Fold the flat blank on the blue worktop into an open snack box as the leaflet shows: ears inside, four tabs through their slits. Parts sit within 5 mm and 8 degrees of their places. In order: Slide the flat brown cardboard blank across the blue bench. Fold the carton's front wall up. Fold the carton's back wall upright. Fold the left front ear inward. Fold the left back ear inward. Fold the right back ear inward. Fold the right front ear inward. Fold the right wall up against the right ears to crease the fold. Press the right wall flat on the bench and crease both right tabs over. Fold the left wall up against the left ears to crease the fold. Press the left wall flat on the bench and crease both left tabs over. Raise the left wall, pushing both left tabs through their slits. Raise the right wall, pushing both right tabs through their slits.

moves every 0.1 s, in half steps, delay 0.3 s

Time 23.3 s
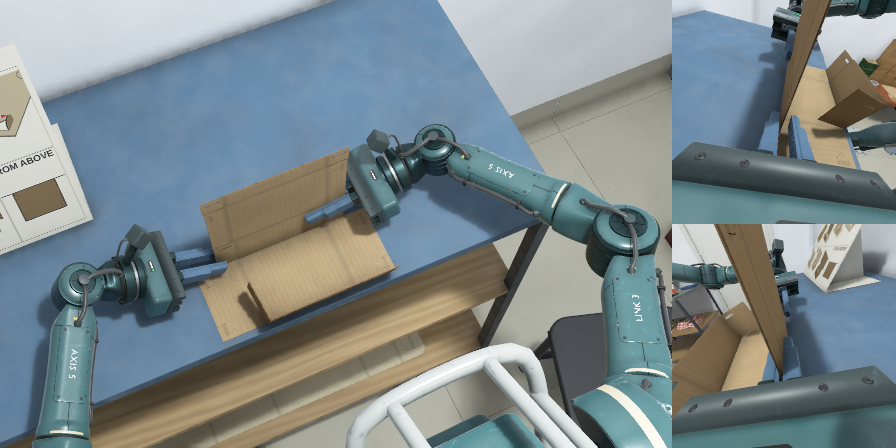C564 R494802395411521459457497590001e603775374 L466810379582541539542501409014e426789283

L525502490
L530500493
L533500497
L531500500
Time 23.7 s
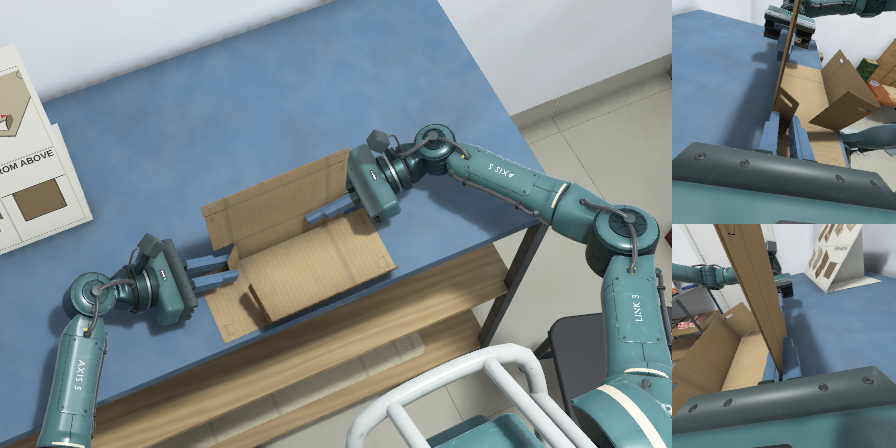C564 R494802395412521458457497590001e602775374 L469810377582541540543502410015e425789280

L523500507
L518500518
L511500523
L504500522
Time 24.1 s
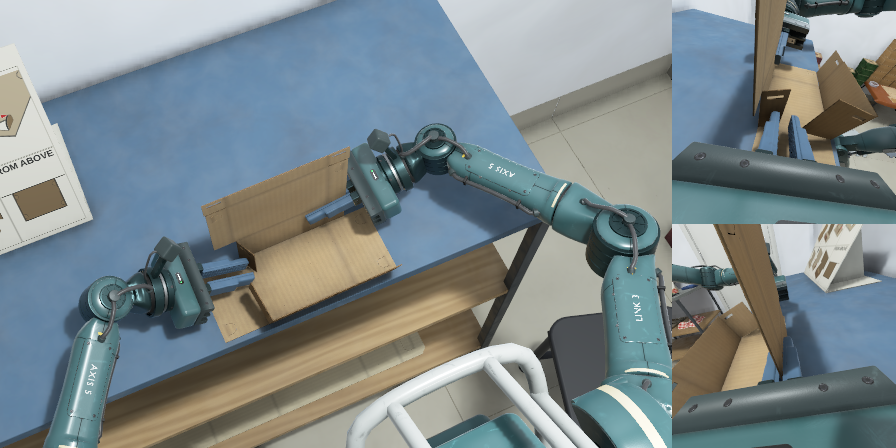C564 R495802395412521458457497590001e603775374 L476810376582541540543502410014e426790280

L502500514
hold
hold
hold
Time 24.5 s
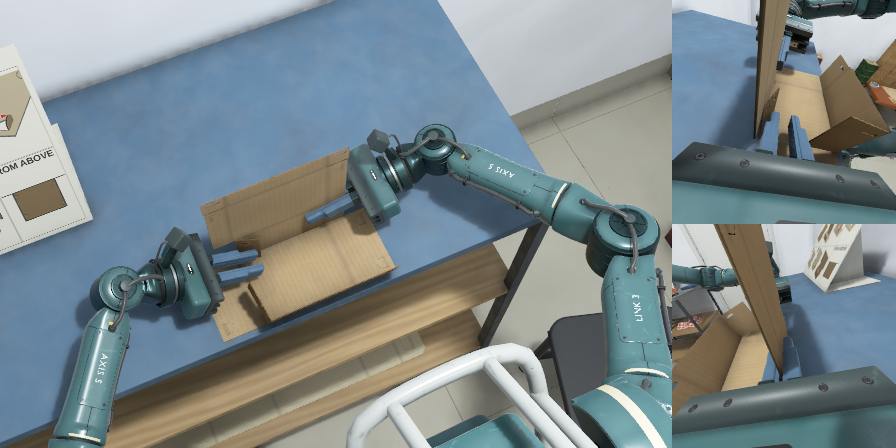C564 R494802395411521459457497590001e603775374 L478810380582541539542502409014e428790284

hold
L497500487
L493502474
L481502475
L472498484501500498500
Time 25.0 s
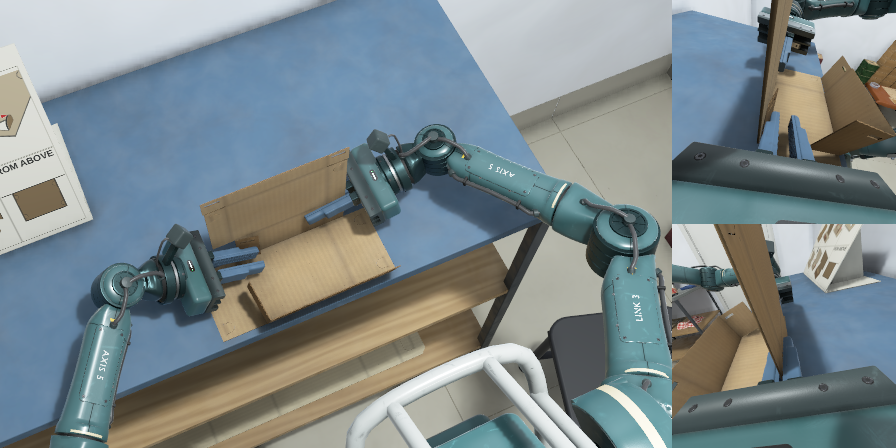C564 R494802395411521459457497590001e603775374 L478810380582541539542502409014e428790284

L463494493500500496500
L460490500500500496507
L463478510500500496500
L469468520500500496510
